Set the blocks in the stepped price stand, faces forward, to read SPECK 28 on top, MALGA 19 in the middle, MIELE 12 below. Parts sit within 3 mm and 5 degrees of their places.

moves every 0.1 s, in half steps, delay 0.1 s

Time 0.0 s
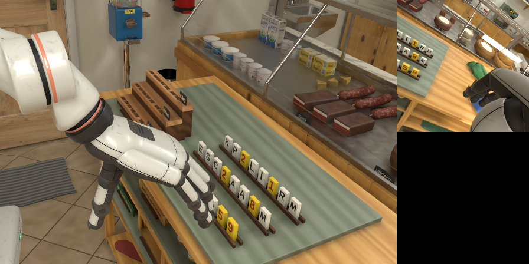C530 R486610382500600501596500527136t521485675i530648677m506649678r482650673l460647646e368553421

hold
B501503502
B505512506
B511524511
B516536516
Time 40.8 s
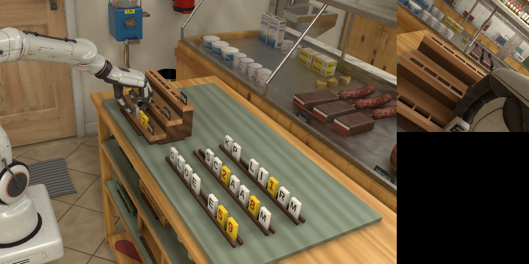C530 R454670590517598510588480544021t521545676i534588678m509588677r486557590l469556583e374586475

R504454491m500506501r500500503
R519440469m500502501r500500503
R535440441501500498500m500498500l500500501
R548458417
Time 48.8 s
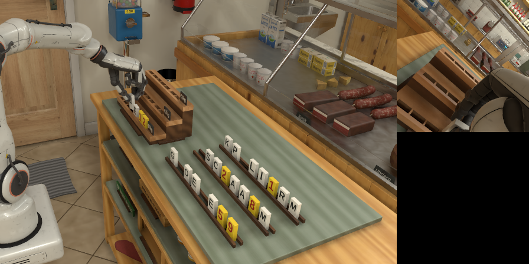C530 R450664600521598499587482546007t521550676i534578678m510579677r485561579l469560572e378586485

hold
hold
R503502499502504501500
R504504497504508502500
R504506497
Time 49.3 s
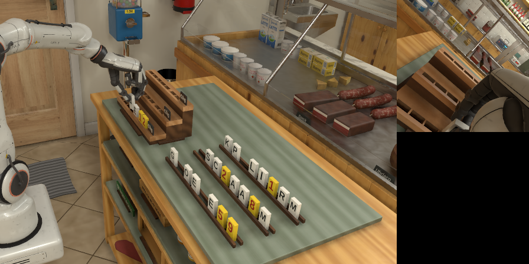C530 R450665600521598500588482543007t521550676i534578678m510579677r485561579l469560572e378586485

R502506496
R501506498
R499506497
R498504499502500501500
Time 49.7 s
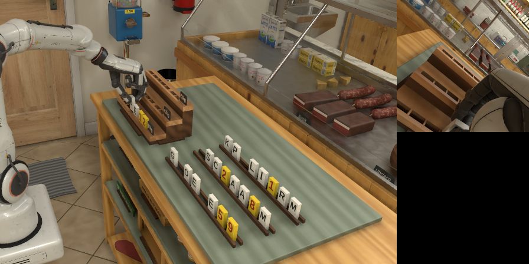C530 R451667600520598500589482543007t521550676i534578678m510579677r485561579l469560572e378586486

R500502500504500502500
R503504493511500505500
R506506487517500510500
R506504487
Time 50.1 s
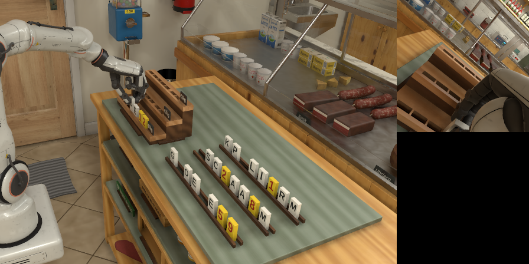C530 R451668599516598507589482541007t521550676i534578678m510579677r485561579l469560572e377586483

R503500495505500503500
hold
hold
R499506497501500498500
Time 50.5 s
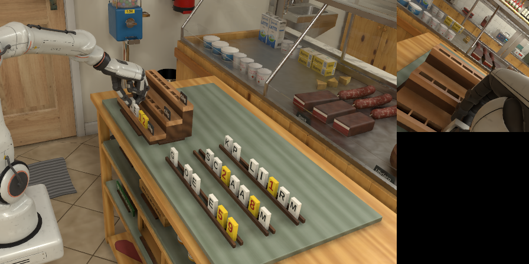C530 R451669599515598509589482541007t521550676i534578678m510579677r485561579l469560572e377586482

R497512496502500496500
R497512496
R499508497t503515496i499493498m499495498
Rt501505499i500498499m500498499
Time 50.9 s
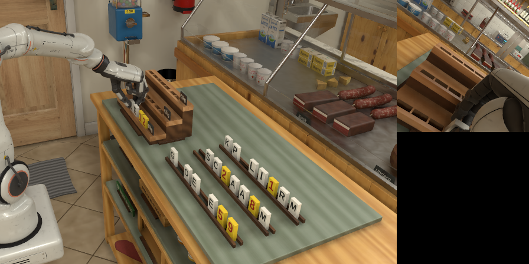C530 R451671599517598510589481541007t521550676i534578678m510579677r485561579l469560572e377586482

R499500497t500499500i500501500m500501500
Rt500499500m500501500
Rt500498500i499502500m500502500
Rt500498500i499502500m500502500
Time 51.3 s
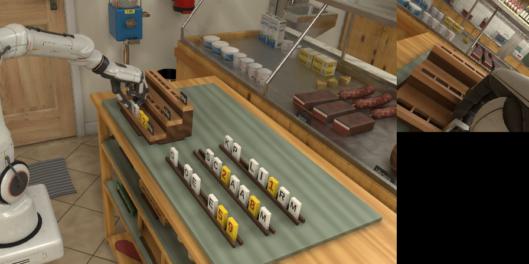C530 R451671599517598510589481541011t521548677i534580679m509581678r485561579l469560572e377586482

Rt500495500i500506500m500505500r500499502l500499502
Rt500497500i500507500l500500504
Rt501500500i500505499r500497508l500498505
Rt500502500m500504501r500498506l502497508
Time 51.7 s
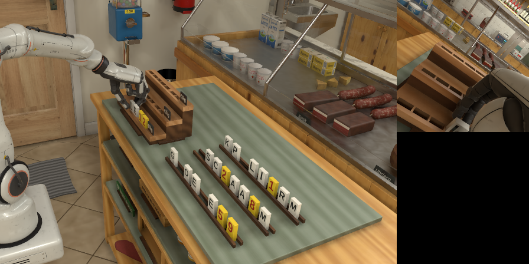C530 R451671599517598510589481541019t521545677i533587678m509584677r486559583l468559576e377586482

Rm499504501
R502498496r500500503l501498504
R500494496t500498500i500502500m499507501r500500503l500500503
R500476496m500507501r500500503
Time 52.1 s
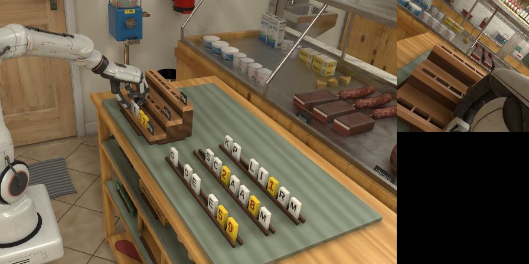C530 R450670598517598510589481541021t521545677i533588678m508587678r486558590l469556583e377586481

R503454493t500498500m500507501r500500503l501500502
R518440471m501503500r500500503
R531440444m501498500
R544460421501500498500r500500502
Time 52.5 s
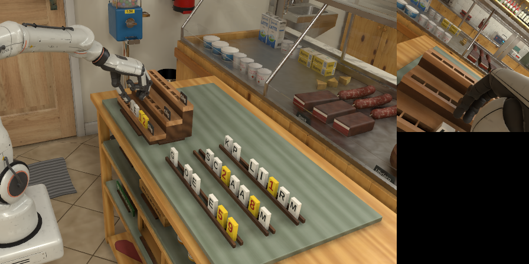C530 R454660592517598510589481541025t521544677i533589678m509592678r486558593l470556585e374586475

R550482409
R555498402499498497500
R555504402
R553508403
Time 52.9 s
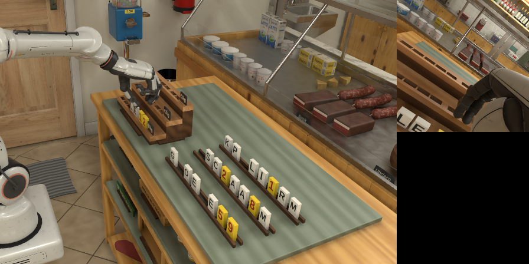C530 R465658572518598511588479542024t521544677i533589678m509590678r486557594l470556585e365588466

R553508401499500497500
R554506404
R555506402499500497500
R554508404499500497500
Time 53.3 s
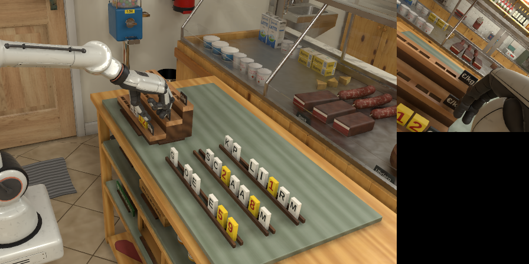C530 R477660551519598511588478543024t521544677i533589678m509590678r486557594l470556585e355590466

R555506402
R553508401499500497500
R553508403
R552508405497500496500
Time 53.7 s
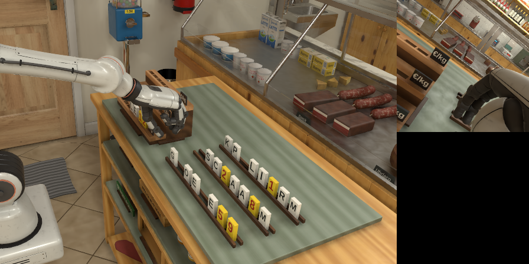C530 R488662531520597512587477543024t521544677i533589678m509590678r486557594l470556585e352590474

R555508402
R555510402
R553510406498498499500
R553510408
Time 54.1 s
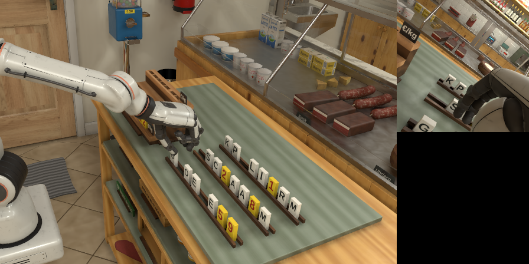C530 R500663510521597512587476544024t521544677i533589678m509590678r486557594l470556585e360588481

R552512409
R540514426
R527514448
R514508476
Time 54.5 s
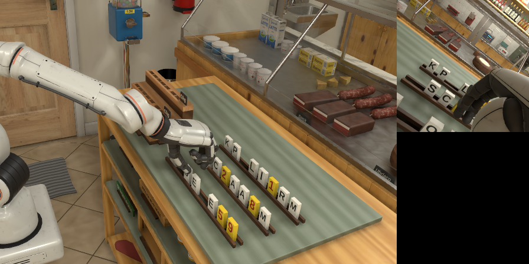C530 R509666493521597512586476544024t521544677i533589678m509590678r486557594l470556585e371586483

R503502493
hold
hold
hold
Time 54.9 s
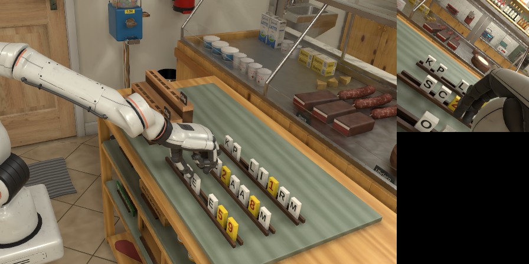C530 R509667492521597511586476544024t521544677i533589678m509590678r486557594l470556585e371586483

R500500500
R500506500
R499514502
R501524503
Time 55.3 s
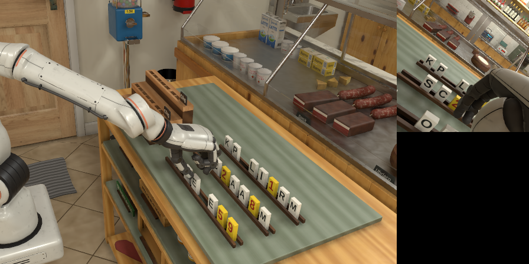C530 R510669493521597511586476544024t521544677i533589678m509590678r486557594l470556585e372586482

R502528501
R500526500t500505500i500496500m500494500
R498518499501502498500
R498512499t500505500i500496500m500494499
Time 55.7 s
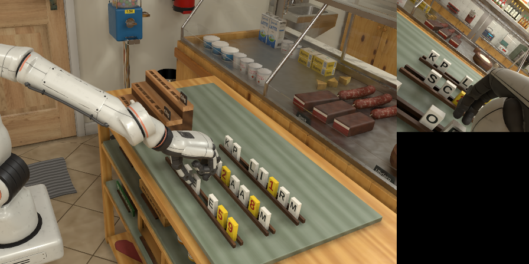C530 R510674493522597511587476544015t521548677i533585678m509584678r486557594l470556585e374586482

Rt500505500i500496500m500494499
Rt500504500i500496500m500494500
Rt500499500i500496500m499500500
Rt500499499i500495500
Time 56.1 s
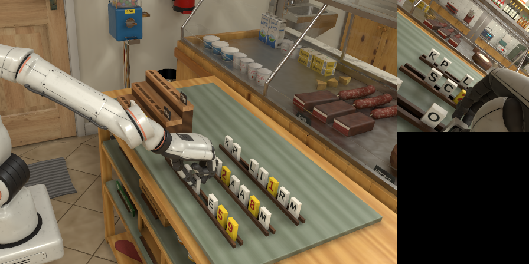C530 R510674493522597511587476543011t521549677i533581678m509582678r486557594l470556585e374586482

Rt500505499i500499500m500497499
Rt501514497i499498499m500493498r500500497l500500497
Rt502520494i499495497m500490496r500500496l501500496
R500488500t502521493i498492496m499490495r500500496l501501496
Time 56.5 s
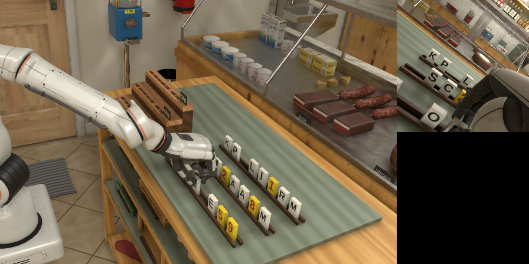C530 R510674493522597511587476544007t522552677i533581678m509581678r486557591l470556582e374586482

R500470500i499491497m499489496r500500496l501501496
R498442504t502519494r500500496l501501496
R495418506m499489495r500501496
R491402514i498492497r500501496l500501497
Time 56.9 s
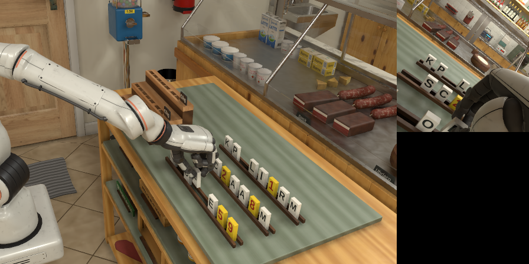C530 R509660494522597511587475543007t522552677i534580678m509579678r486558586l470557577e370586483

R485402526
R475408543t501520493m499491496r500501496l500501497
R464422562498500499500
R456444579497500501500r499501497l500501497
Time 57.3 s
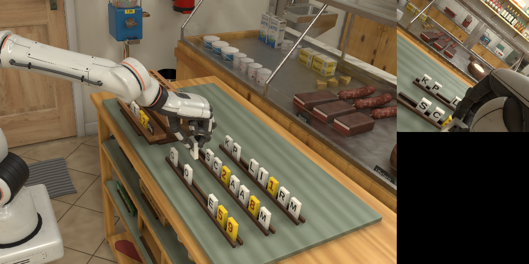C530 R503642505522597510587476543007t522552677i533580678m508579678r486559581l469558574e361588483

R452466588497500501500
R447478592r499502498
R447482594497498501500
R446484596
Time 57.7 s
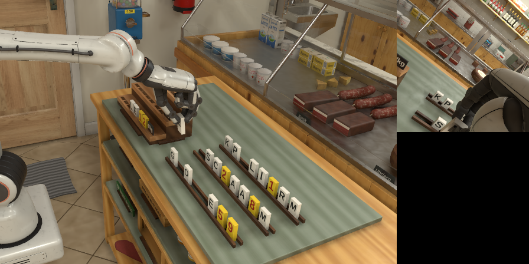C530 R492637525522597507587477544007t522552677i533580678m508579678r485560580l469559572e353590476

R447484594499500502500
R447484592499500502500
R449484593
R449484593499500502500
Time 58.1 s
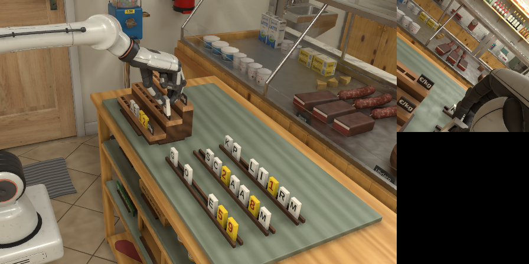C530 R480634546522598505587478544007t522552677i533580678m508579678r485560579l469559572e354590468

R447486592497500501500
R447484592
R447484592499498502500
R450486591499500502500
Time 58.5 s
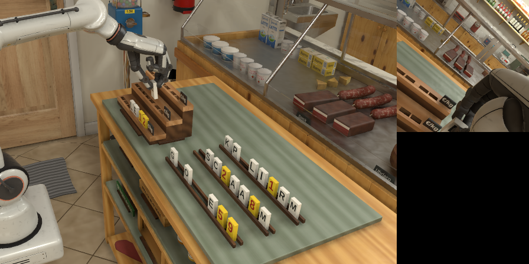C530 R470631563522598503587479544007t522552677i533580678m508579678r485560579l469559572e363589465

R449486593499500502500
R447486592497498501500
R448484591t500520493r500501500
R447490592499500502500
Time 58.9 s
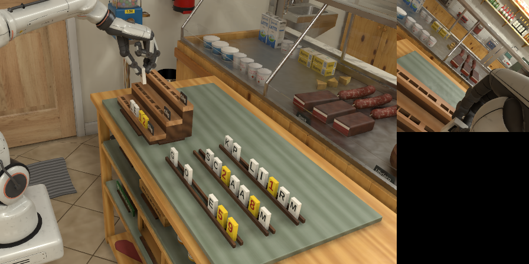C530 R459628584522598501587480545007t522552677i533580678m508579678r485560580l469559572e373587473

R448500591499500502500
R454524582499498502500
R461556568499498502500
R472582551499500502500
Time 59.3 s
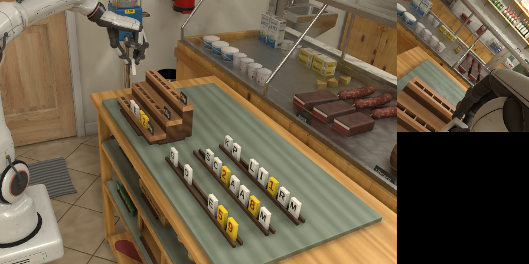C530 R449633602521598499588481545007t521552677i533580677m508579678r486561580l469559572e378586486

R481596531
R490604517
R495602506
R497586501
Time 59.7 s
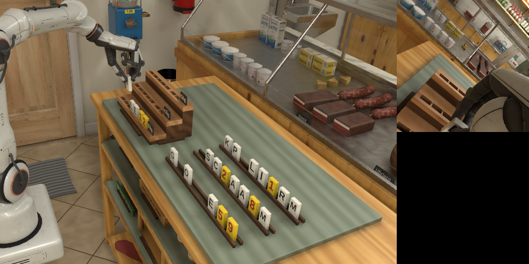C530 R446657608521598498588482545007t521552677i533580677m508579678r486561580l469559572e379587490

R498566499
R499536497
R500514496
hold
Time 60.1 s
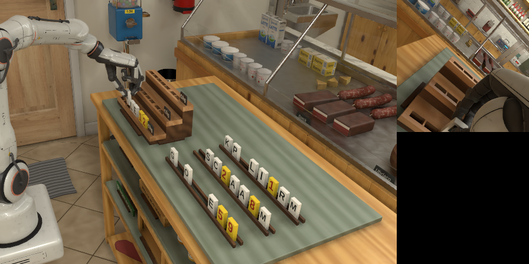C530 R446664608521598499588482545007t521552677i533580677m508579678r486561580l469559572e380587492

hold
hold
R502502496497492501500
R505504494497488501500
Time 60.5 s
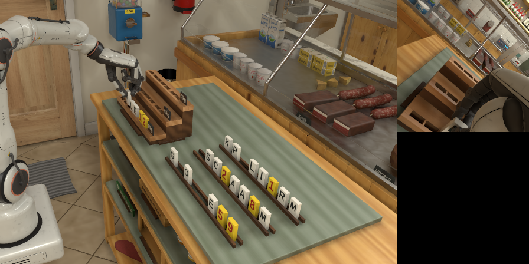C530 R446665608521598498586483548007t521552677i533580677m508579678r486561580l469559572e380587491

R503504493497490501500
R502502496
R501506498t499520493i499493498m500491496
R501506498
